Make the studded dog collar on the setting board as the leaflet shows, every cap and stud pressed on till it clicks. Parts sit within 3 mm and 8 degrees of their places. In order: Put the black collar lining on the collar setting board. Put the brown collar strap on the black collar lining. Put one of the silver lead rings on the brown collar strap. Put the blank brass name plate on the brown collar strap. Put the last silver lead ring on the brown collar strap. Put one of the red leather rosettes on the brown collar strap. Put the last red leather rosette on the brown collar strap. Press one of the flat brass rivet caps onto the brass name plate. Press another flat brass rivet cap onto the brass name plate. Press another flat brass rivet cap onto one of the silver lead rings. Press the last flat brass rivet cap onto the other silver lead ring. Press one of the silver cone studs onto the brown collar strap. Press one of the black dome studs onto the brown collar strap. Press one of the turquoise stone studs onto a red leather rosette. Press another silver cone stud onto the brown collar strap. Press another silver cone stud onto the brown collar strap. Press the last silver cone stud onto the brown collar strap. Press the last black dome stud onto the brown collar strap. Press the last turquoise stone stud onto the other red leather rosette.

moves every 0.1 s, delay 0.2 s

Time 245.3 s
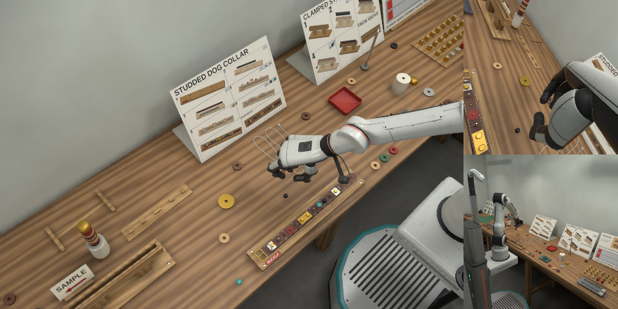C558 R552804424493600501401493514009t524545654i525589657m509561605r486557594l469556585e676689401

R502518507501492501500
R502517506500492501500
R503520507500491500500
R503523508500488500500
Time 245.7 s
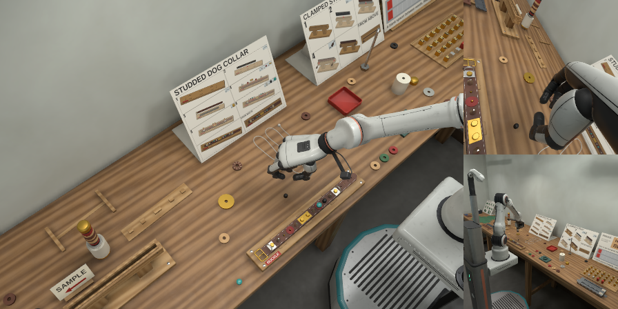C558 R552812427493600500400493501009t524545654i525589657m509561605r486557594l469556585e670691404

R502527507500486500500
R501529507500488501500
R502530506
R503529504500498500500
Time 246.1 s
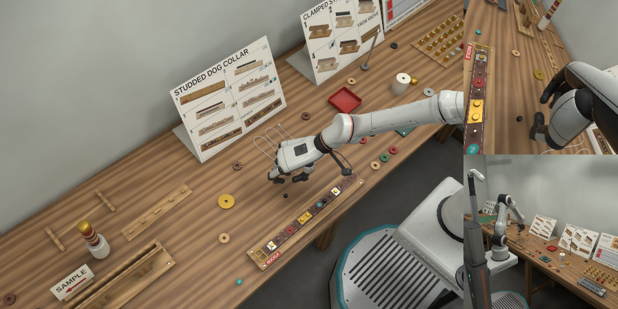C558 R553823430493600499402493483009t524545654i525589657m509561605r486557594l469556585e661694410

R503525502
R502517501
R502508500
hold
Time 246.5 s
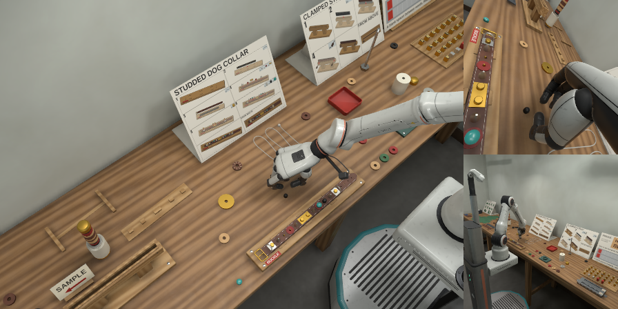C558 R553834431493600499402493481009t524545654i525589657m509561605r486557594l469556585e654698414

hold
hold
hold
R500504495
R500509491
